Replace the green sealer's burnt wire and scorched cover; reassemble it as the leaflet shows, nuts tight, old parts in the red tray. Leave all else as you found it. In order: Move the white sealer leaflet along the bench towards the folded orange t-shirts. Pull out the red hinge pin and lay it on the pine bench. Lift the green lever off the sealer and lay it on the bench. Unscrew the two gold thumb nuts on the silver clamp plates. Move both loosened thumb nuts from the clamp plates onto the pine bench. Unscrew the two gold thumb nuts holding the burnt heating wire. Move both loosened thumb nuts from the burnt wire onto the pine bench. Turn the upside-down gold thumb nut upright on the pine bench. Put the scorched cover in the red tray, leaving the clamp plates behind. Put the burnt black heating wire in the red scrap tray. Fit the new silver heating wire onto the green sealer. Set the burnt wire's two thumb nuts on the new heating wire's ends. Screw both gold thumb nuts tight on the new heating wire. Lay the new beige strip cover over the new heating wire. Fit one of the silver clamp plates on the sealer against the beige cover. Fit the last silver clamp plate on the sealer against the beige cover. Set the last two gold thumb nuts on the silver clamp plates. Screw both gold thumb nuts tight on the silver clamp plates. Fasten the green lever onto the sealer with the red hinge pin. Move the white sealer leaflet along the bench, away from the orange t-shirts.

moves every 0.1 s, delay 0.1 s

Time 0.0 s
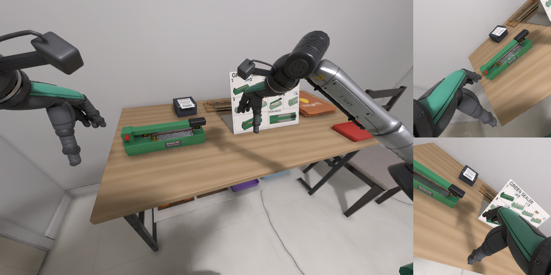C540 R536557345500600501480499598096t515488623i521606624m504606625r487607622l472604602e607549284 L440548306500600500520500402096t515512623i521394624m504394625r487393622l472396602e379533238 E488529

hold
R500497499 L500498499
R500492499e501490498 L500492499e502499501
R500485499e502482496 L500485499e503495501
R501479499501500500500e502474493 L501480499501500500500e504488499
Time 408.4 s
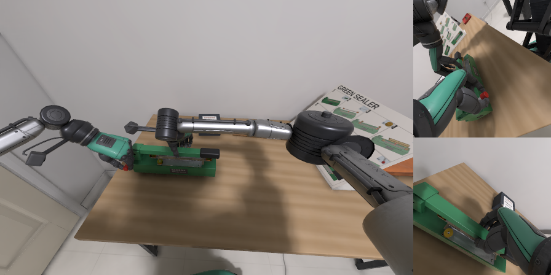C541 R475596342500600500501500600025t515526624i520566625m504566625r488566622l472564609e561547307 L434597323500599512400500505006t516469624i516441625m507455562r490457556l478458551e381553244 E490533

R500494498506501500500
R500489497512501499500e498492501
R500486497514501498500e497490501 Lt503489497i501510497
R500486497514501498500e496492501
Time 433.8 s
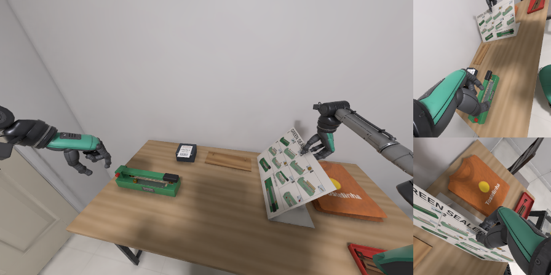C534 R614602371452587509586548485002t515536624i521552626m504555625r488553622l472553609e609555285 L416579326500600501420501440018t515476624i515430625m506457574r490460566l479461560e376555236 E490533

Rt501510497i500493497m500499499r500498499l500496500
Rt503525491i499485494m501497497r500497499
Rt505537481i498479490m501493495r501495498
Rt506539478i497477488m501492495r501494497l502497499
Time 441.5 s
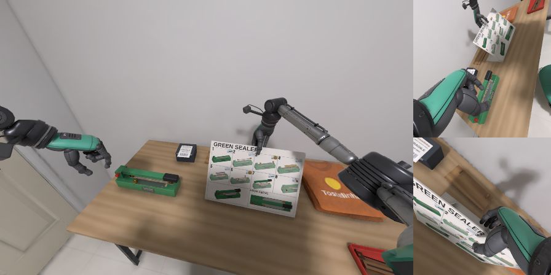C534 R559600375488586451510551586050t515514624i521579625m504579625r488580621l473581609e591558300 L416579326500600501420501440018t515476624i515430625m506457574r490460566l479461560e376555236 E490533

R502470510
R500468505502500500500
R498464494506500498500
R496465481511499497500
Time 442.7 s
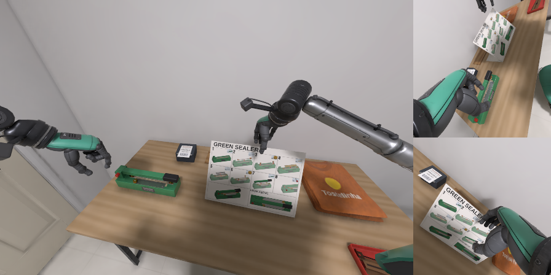C534 R548575349499600494511506599050t515514624i521579625m504579625r488580621l473582609e614551281 L416579326500600501420501440018t515476624i515430625m506457574r490460566l479461560e376555236 E490533

R495500489
hold
hold
R500500501500500500500
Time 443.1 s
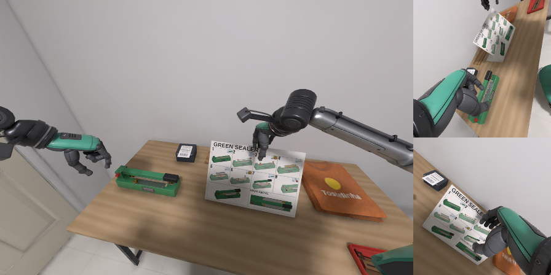C534 R545575343500600501510499599050t515514624i521579625m504579625r488580621l473582609e616551278 L416579326500600501420501440018t515476624i515430625m506457574r490460566l479461560e376555236 E490533

hold
hold
hold
hold
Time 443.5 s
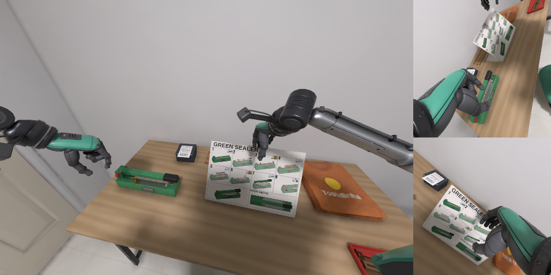C534 R545575343500600501510499599050t515514624i521579625m504579625r488580621l473582609e616551278 L416579326500600501420501440018t515476624i515430625m506457574r490460566l479461560e376555236 E490533

hold
hold
hold
hold
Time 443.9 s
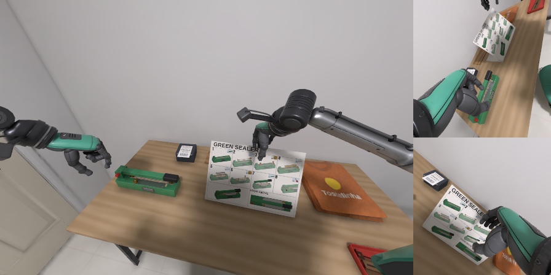C534 R545575343500600501510499599050t515514624i521579625m504579625r488580621l473582609e616551278 L416579326500600501420501440018t515476624i515430625m506457574r490460566l479461560e376555236 E490533

hold
hold
hold
hold
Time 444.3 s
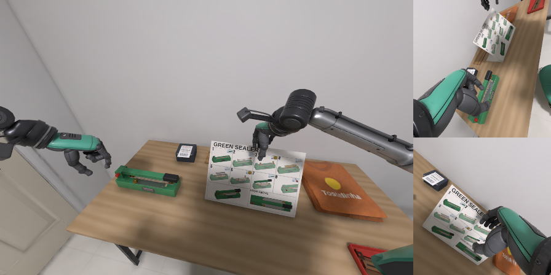C534 R545575343500600501510499599050t515514624i521579625m504579625r488580621l473582609e616551278 L416579326500600501420501440018t515476624i515430625m506457574r490460566l479461560e376555236 E490533

done
